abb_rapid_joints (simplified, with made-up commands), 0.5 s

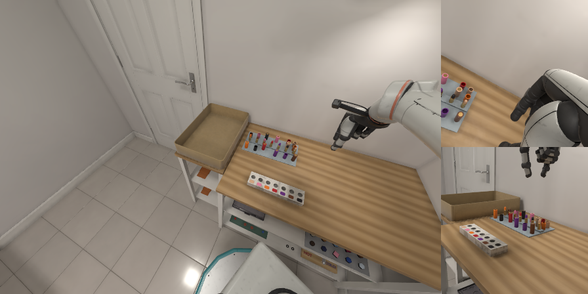R joints -18 2 101 -17 47 -4, 626 188 288, 0 -1 -100, 98 21 0, 24, tips 21 34 177, 22 98 178, 9 62 105, -14 57 94, -30 56 85. Torso joints 465. Base. Camera -4 213 729, 46 47 -75, 72 -70 0
MoveAbsJ [-17.6,2.3,101.2,-17.4,46.6,-3.9], v10, fine, tool0;
g_MoveTo 24.0;
Set_thumb [21.1,34.3,176.7];
Set_index [21.6,97.8,177.9];
Set_middle [9.2,61.5,105.3];
Set_ring [-13.9,57.0,93.8];
Set_little [-30.3,55.8,84.5];
Set_torso [464.8];
Set_base [0.0,0.0,0.0];

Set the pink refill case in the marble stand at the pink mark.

MoveAbsJ [-17.6,2.2,101.2,-17.5,46.6,-3.9], v80, fine, tool0;
g_MoveTo 23.7;
Set_thumb [21.3,34.3,176.7];
Set_index [21.0,97.9,177.9];
Set_middle [9.1,61.5,105.3];
Set_ring [-14.0,57.1,93.5];
Set_little [-30.0,55.8,84.6];
Set_base [-14.4,37.0,0.0];
